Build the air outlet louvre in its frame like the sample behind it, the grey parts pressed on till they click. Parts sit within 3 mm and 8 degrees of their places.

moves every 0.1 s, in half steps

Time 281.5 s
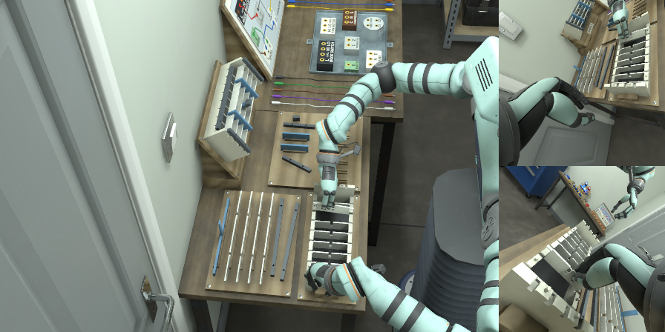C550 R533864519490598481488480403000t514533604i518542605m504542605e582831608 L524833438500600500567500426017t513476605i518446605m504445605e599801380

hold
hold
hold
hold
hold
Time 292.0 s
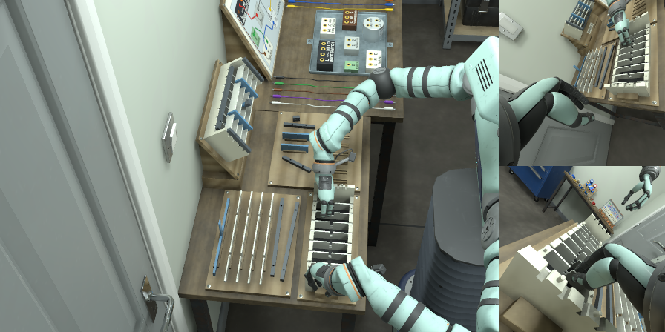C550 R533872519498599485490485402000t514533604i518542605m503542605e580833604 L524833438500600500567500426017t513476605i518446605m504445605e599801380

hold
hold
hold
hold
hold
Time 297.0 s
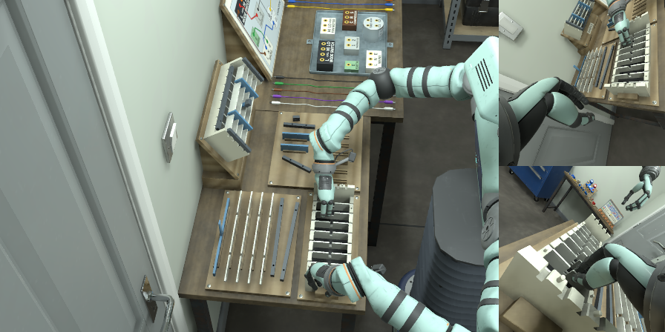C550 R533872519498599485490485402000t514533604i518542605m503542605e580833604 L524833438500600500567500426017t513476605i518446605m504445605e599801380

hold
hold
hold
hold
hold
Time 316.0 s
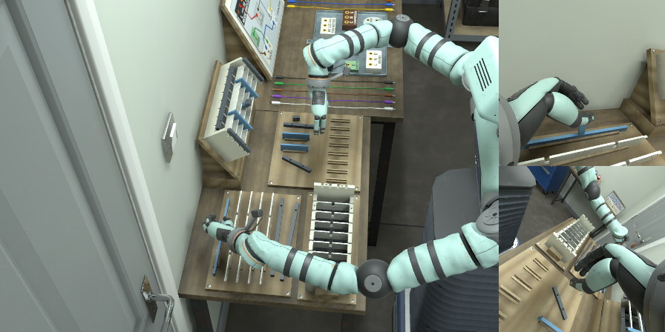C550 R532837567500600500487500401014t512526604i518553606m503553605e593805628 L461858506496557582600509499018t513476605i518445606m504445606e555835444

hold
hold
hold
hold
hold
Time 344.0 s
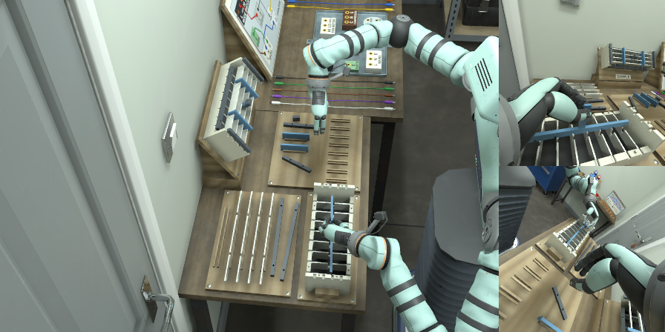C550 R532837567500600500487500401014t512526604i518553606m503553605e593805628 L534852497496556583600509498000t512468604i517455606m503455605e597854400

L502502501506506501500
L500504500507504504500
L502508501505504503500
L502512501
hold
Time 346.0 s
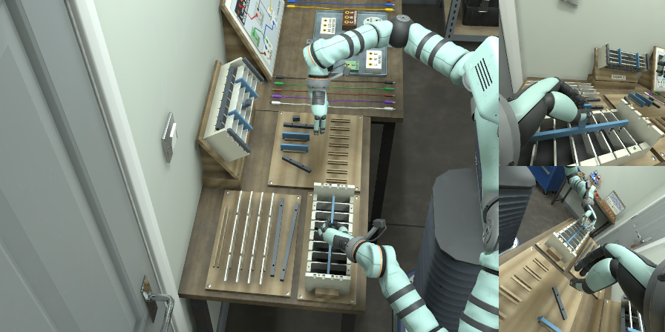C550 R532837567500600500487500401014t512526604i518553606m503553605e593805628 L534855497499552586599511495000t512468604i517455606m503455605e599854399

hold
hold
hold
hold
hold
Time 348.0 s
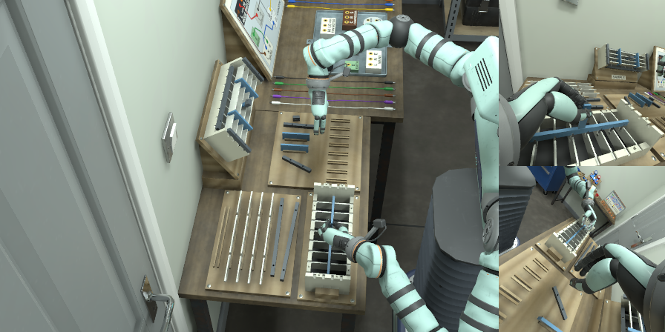C550 R532837567500600500487500401014t512526604i518553606m503553605e593805628 L534855497499552586599511495000t512468604i517455606m503455605e599854399

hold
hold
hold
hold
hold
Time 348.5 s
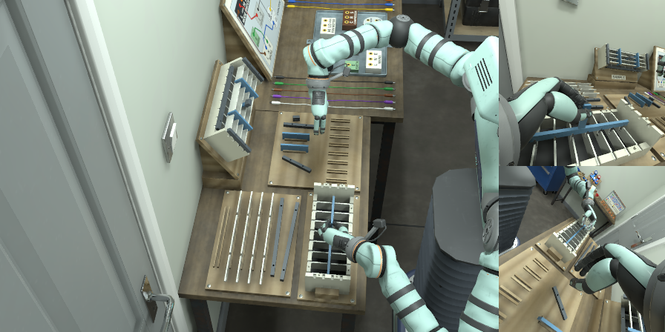C550 R532837567500600500487500401014t512526604i518553606m503553605e593805628 L534855497499552586599511495000t512468604i517455606m503455605e599854399

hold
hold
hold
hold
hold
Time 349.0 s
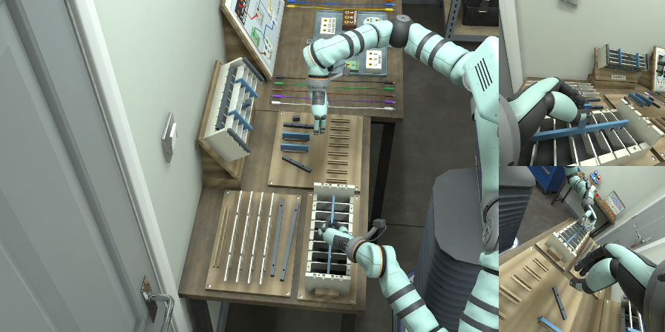C550 R532837567500600500487500401014t512526604i518553606m503553605e593805628 L534855497499552586599511495000t512468604i517455606m503455605e599854399

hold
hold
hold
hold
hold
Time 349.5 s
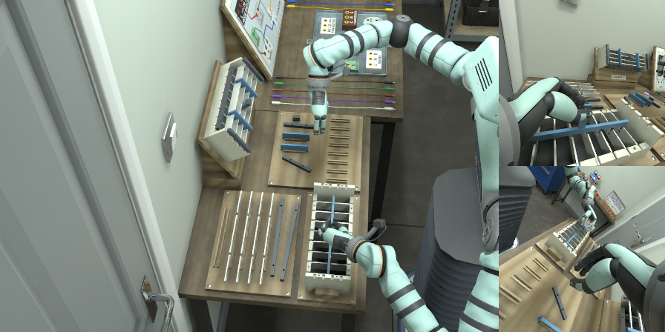C550 R532837567500600500487500401014t512526604i518553606m503553605e593805628 L534855497499552586599511495000t512468604i517455606m503455605e599854399

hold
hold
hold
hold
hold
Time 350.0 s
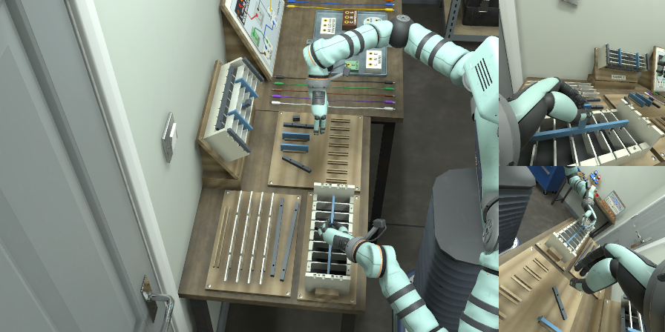C550 R532837567500600500487500401014t512526604i518553606m503553605e593805628 L534855497499552586599511495000t512468604i517455606m503455605e599854399

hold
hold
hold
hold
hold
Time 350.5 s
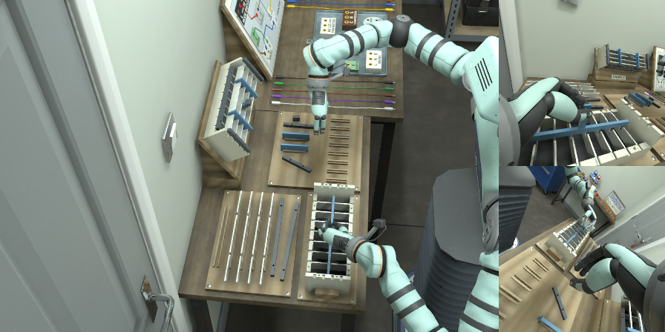C550 R532837567500600500487500401014t512526604i518553606m503553605e593805628 L534855497499552586599511495000t512468604i517455606m503455605e599854399

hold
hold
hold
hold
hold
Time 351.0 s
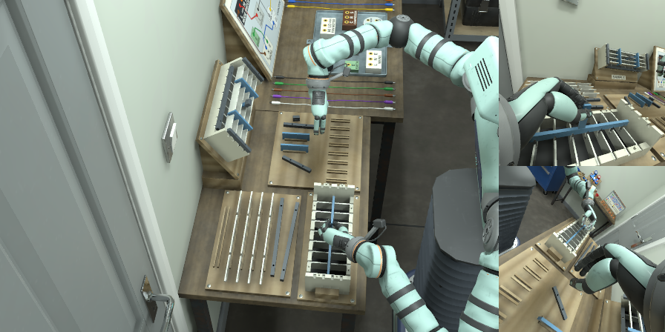C550 R532837567500600500487500401014t512526604i518553606m503553605e593805628 L534855497499552586599511495000t512468604i517455606m503455605e599854399

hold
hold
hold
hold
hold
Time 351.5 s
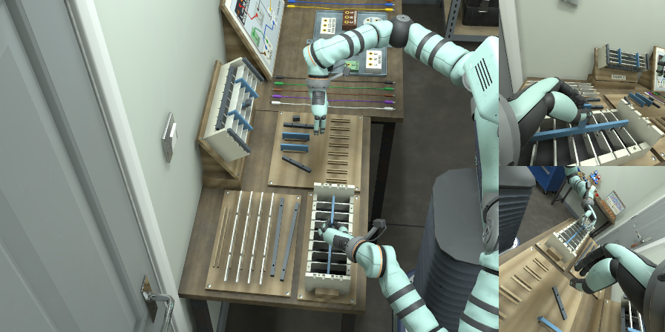C550 R532837567500600500487500401014t512526604i518553606m503553605e593805628 L534855497499552586599511495000t512468604i517455606m503455605e599854399

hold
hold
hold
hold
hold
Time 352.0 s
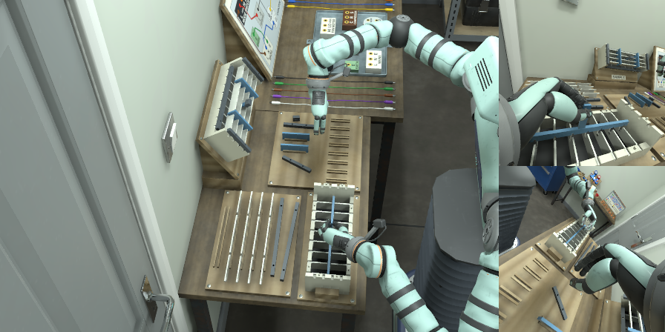C550 R532837567500600500487500401014t512526604i518553606m503553605e593805628 L534855497499552586599511495000t512468604i517455606m503455605e599854399

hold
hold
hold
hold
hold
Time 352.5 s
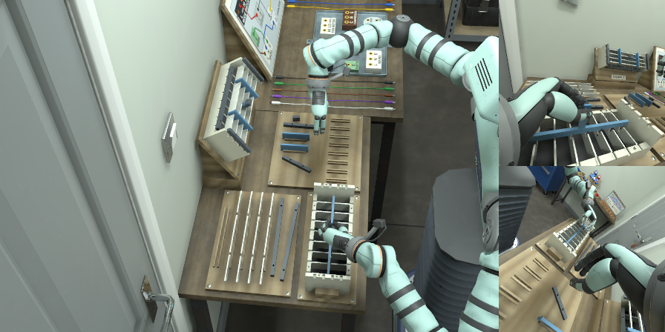C550 R532837567500600500487500401014t512526604i518553606m503553605e593805628 L534855497499552586599511495000t512468604i517455606m503455605e599854399

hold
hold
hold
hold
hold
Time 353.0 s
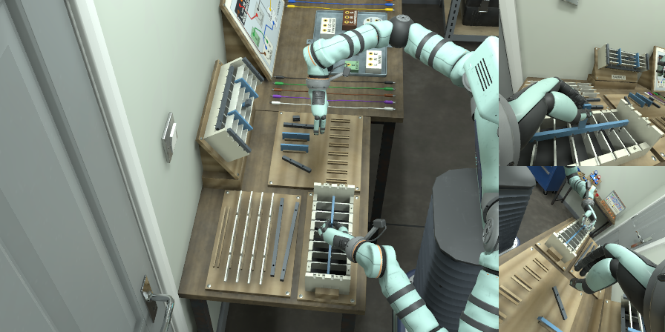C550 R532837567500600500487500401014t512526604i518553606m503553605e593805628 L534855497499552586599511495000t512468604i517455606m503455605e599854399

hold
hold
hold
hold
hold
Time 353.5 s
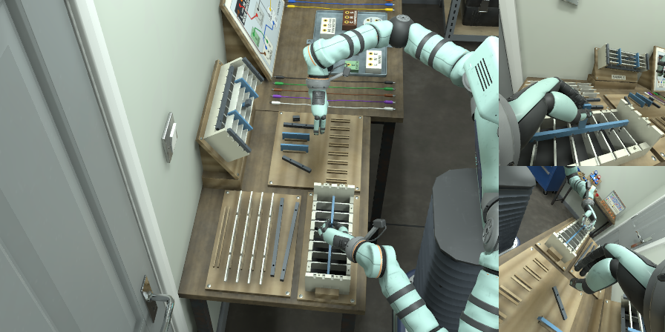C550 R532837567500600500487500401014t512526604i518553606m503553605e593805628 L534855497499552586599511495000t512468604i517455606m503455605e599854399

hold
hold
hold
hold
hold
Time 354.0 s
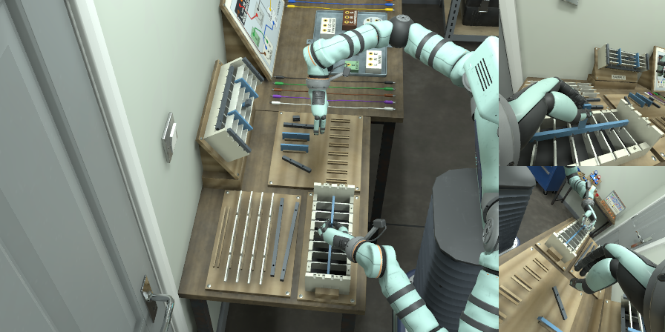C550 R532837567500600500487500401014t512526604i518553606m503553605e593805628 L534855497499552586599511495000t512468604i517455606m503455605e599854399

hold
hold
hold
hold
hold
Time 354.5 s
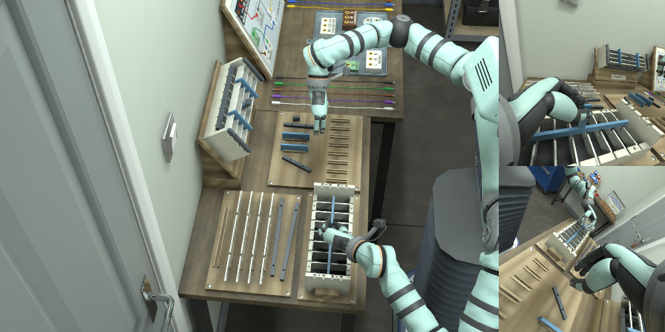C550 R532837567500600500487500401014t512526604i518553606m503553605e593805628 L534855497499552586599511495000t512468604i517455606m503455605e599854399

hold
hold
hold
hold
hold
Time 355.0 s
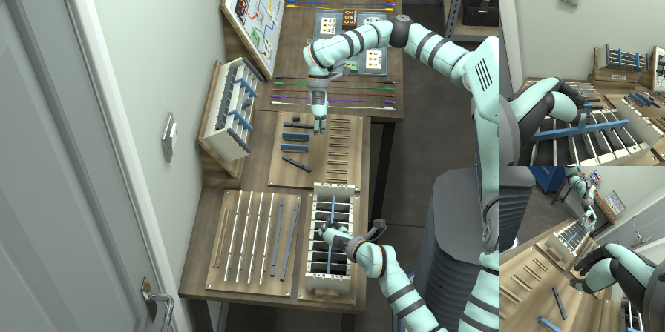C550 R532837567500600500487500401014t512526604i518553606m503553605e593805628 L534855497499552586599511495000t512468604i517455606m503455605e599854399

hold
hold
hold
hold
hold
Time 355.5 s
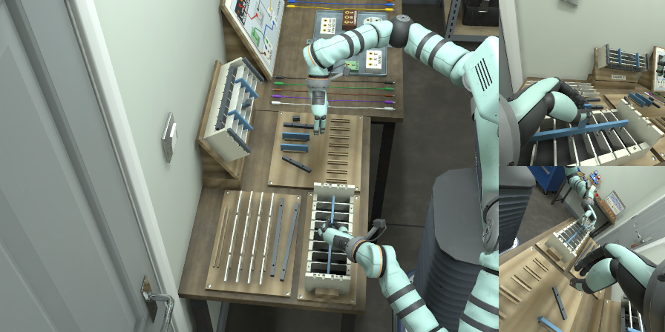C550 R532837567500600500487500401014t512526604i518553606m503553605e593805628 L534855497499552586599511495000t512468604i517455606m503455605e599854399

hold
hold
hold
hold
L502500501
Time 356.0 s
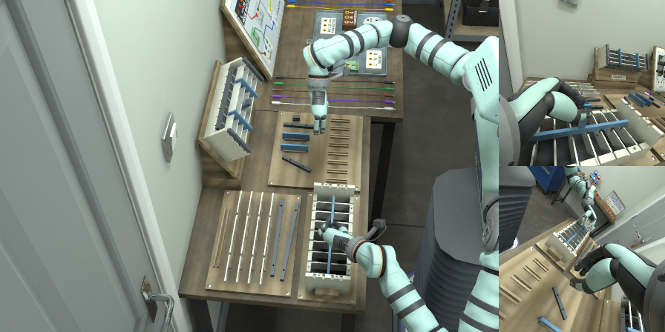C550 R532837567500600500487500401014t512526604i518553606m503553605e593805628 L534855497499552586599511495000t512468604i517455606m503455605e599854399

L502502501
L503502499
L503502499
L503502499
L501502498
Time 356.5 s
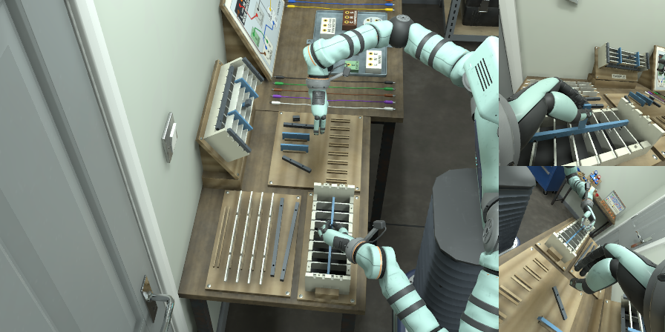C550 R532837567500600500487500401014t512526604i518553606m503553605e593805628 L534856497499552586599511495000t512468604i517455606m503455605e600855399

L500502500
L502502501
L503500499
L503500499
L503502499
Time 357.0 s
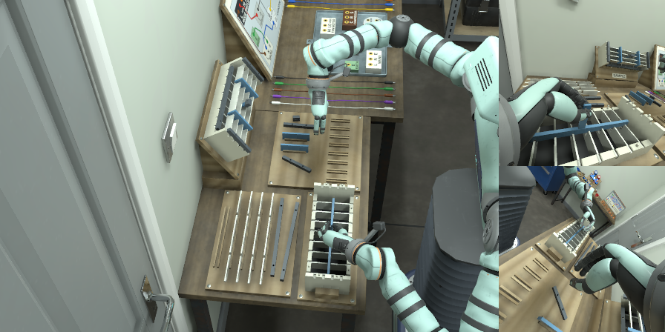C550 R532837567500600500487500401014t512526604i518553606m503553605e593805628 L534858497499552586599511495000t512468604i517455606m503455605e600855400

hold
L502500501
hold
hold
hold
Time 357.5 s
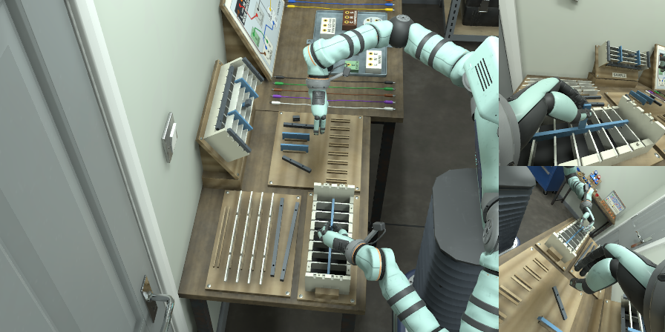C550 R532837567500600500487500401014t512526604i518553606m503553605e593805628 L534858497499552586599511495000t512468604i517455606m503455605e600855400

hold
hold
hold
hold
hold
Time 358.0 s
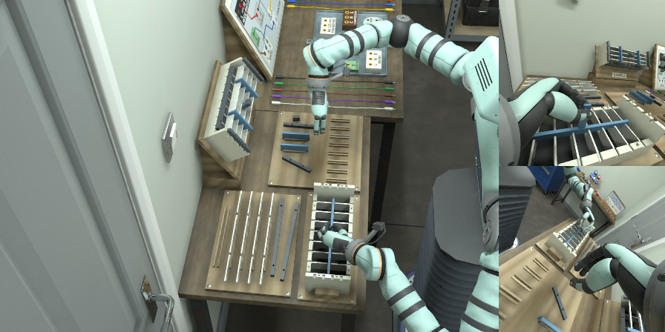C550 R532837567500600500487500401014t512526604i518553606m503553605e593805628 L534858497499552586599511495000t512468604i517455606m503455605e600855400

hold
hold
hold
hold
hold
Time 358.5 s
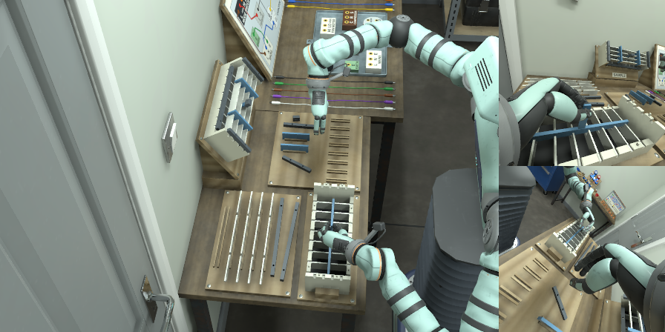C550 R532837567500600500487500401014t512526604i518553606m503553605e593805628 L534858497499552586599511495000t512468604i517455606m503455605e600855400

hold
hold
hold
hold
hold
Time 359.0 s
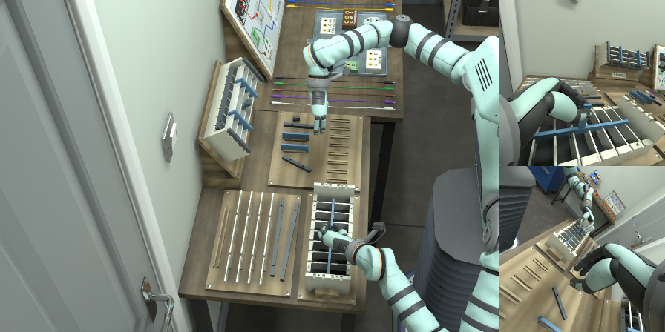C550 R532837567500600500487500401014t512526604i518553606m503553605e593805628 L534858497499552586599511495000t512468604i517455606m503455605e600855400

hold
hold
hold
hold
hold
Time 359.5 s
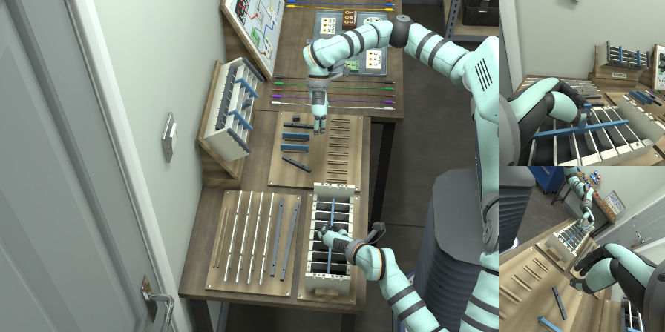C550 R532837567500600500487500401014t512526604i518553606m503553605e593805628 L534858497499552586599511495000t512468604i517455606m503455605e600855400

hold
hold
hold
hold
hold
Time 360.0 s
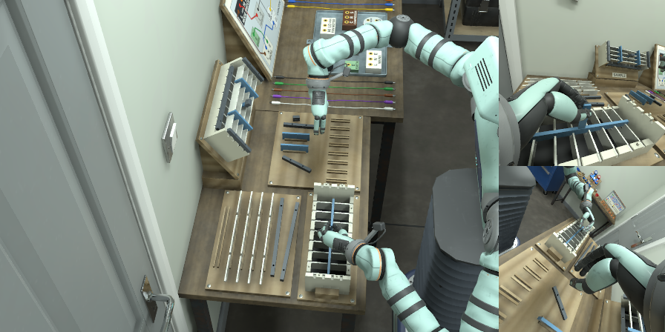C550 R532837567500600500487500401014t512526604i518553606m503553605e593805628 L534858497499552586599511495000t512468604i517455606m503455605e600855400

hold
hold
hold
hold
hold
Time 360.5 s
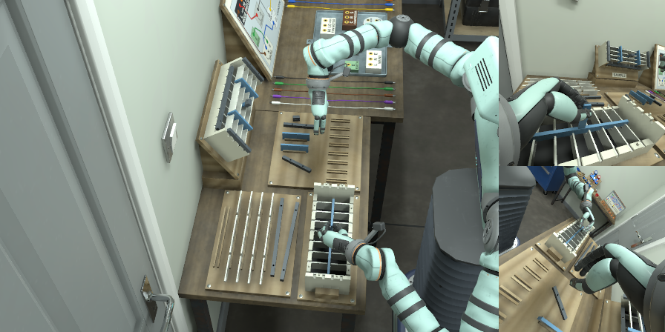C550 R532837567500600500487500401014t512526604i518553606m503553605e593805628 L534858497499552586599511495000t512468604i517455606m503455605e600855400

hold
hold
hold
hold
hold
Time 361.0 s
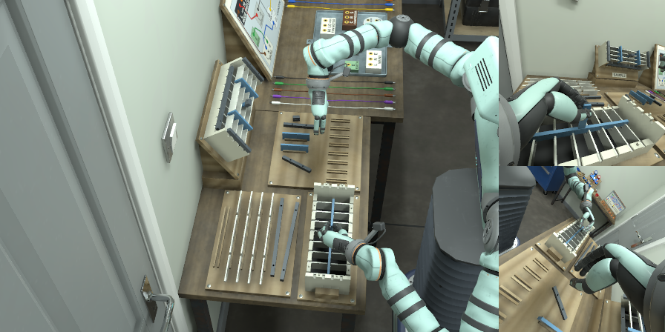C550 R532837567500600500487500401014t512526604i518553606m503553605e593805628 L534858497499552586599511495000t512468604i517455606m503455605e600855400

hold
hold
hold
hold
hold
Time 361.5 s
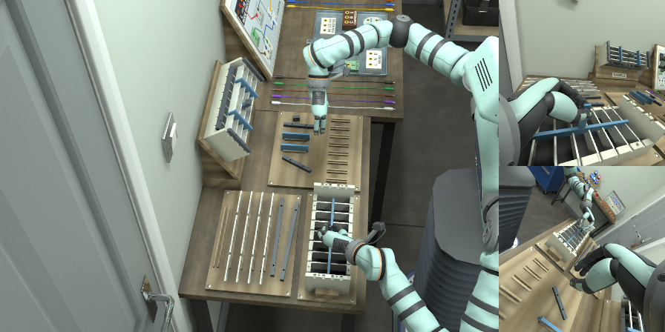C550 R532837567500600500487500401014t512526604i518553606m503553605e593805628 L534858497499552586599511495000t512468604i517455606m503455605e600855400

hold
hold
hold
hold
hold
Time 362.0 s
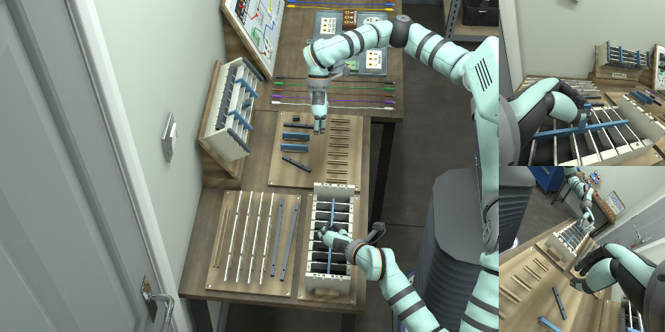C550 R532837567500600500487500401014t512526604i518553606m503553605e593805628 L534858497499552586599511495000t512468604i517455606m503455605e600855400

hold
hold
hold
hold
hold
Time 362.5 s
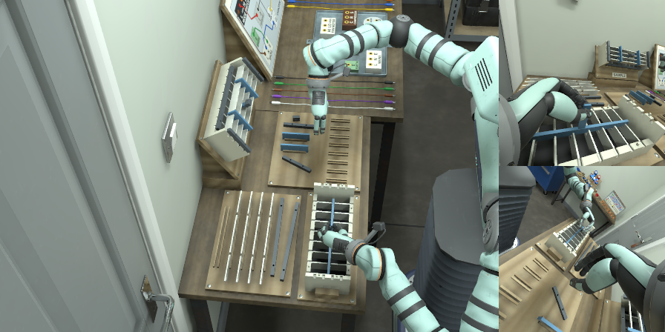C550 R532837567500600500487500401014t512526604i518553606m503553605e593805628 L534858497499552586599511495000t512468604i517455606m503455605e600855400

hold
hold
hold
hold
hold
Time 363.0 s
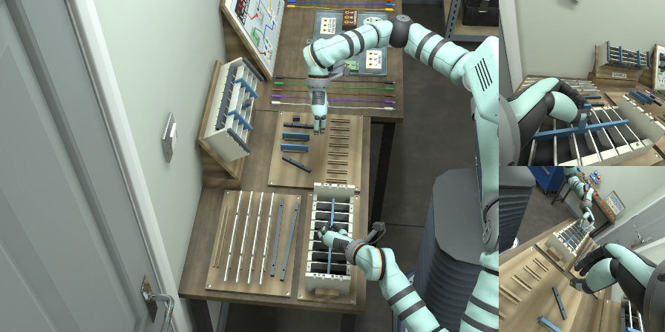C550 R532837567500600500487500401014t512526604i518553606m503553605e593805628 L534858497499552586599511495000t512468604i517455606m503455605e600855400

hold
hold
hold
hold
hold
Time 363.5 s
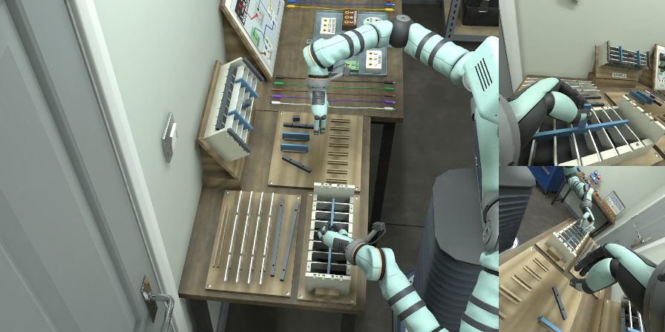C550 R532837567500600500487500401014t512526604i518553606m503553605e593805628 L534858497499552586599511495000t512468604i517455606m503455605e600855400

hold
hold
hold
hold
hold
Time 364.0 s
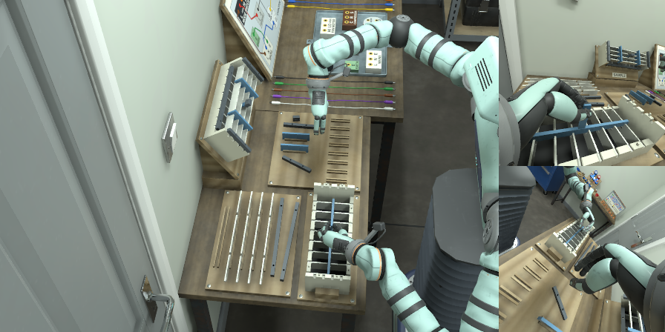C550 R532837567500600500487500401014t512526604i518553606m503553605e593805628 L534858497499552586599511495000t512468604i517455606m503455605e600855400

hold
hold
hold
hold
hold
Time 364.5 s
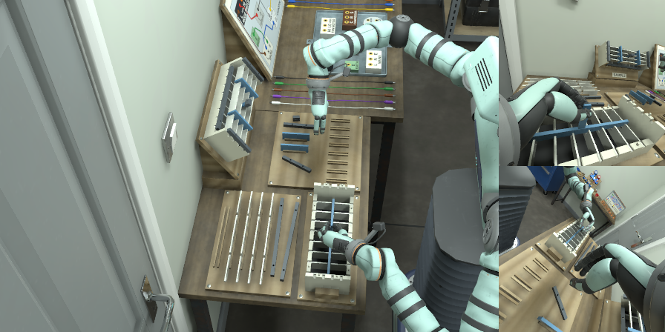C550 R532837567500600500487500401014t512526604i518553606m503553605e593805628 L534858497499552586599511495000t512468604i517455606m503455605e600855400

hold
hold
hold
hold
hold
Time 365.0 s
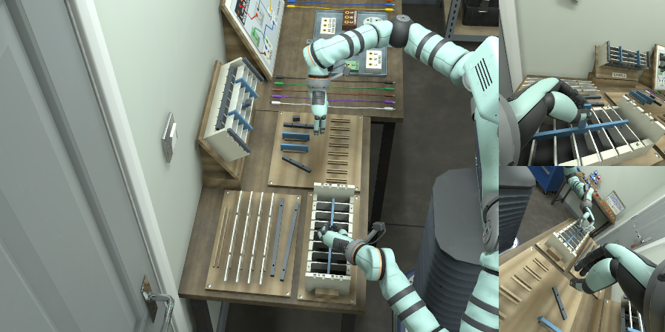C550 R532837567500600500487500401014t512526604i518553606m503553605e593805628 L534858497499552586599511495000t512468604i517455606m503455605e600855400

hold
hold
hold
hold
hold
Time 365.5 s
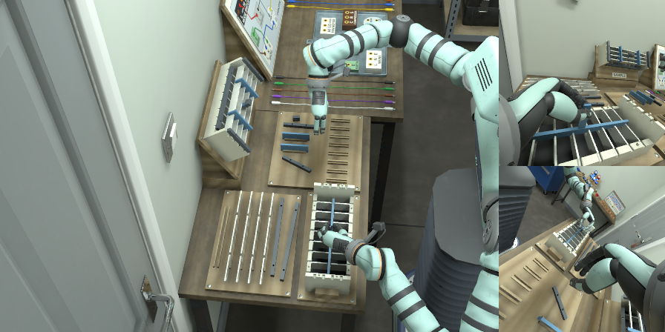C550 R532837567500600500487500401014t512526604i518553606m503553605e593805628 L534858497499552586599511495000t512468604i517455606m503455605e600855400

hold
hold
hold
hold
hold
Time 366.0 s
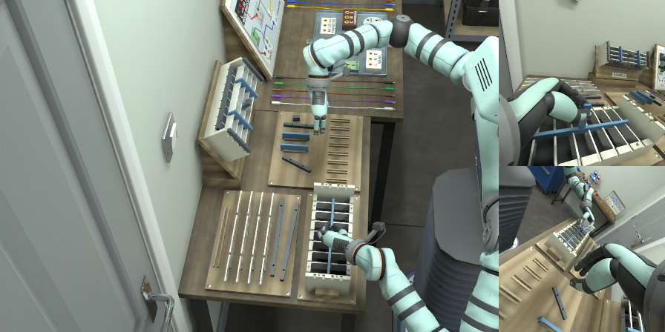C550 R532837567500600500487500401014t512526604i518553606m503553605e593805628 L534858497499552586599511495000t512468604i517455606m503455605e600855400

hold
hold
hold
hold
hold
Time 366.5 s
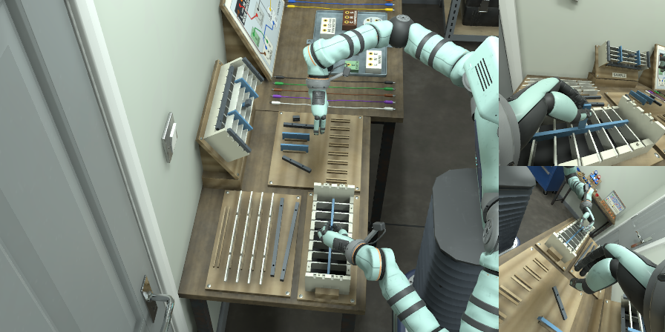C550 R532837567500600500487500401014t512526604i518553606m503553605e593805628 L534858497499552586599511495000t512468604i517455606m503455605e600855400

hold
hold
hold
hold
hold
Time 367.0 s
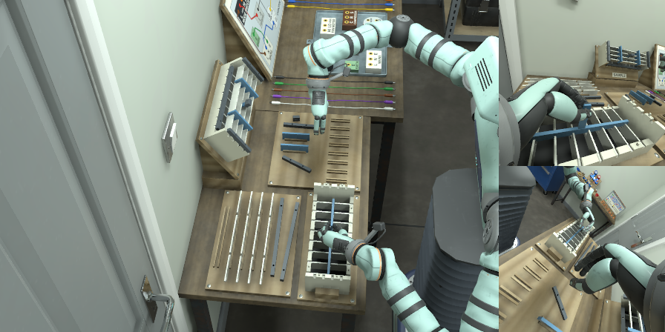C550 R532837567500600500487500401014t512526604i518553606m503553605e593805628 L534858497499552586599511495000t512468604i517455606m503455605e600855400

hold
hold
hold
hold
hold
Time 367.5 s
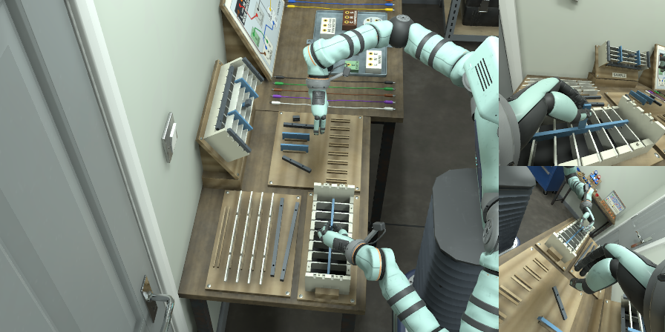C550 R532837567500600500487500401014t512526604i518553606m503553605e593805628 L534858497499552586599511495000t512468604i517455606m503455605e600855400

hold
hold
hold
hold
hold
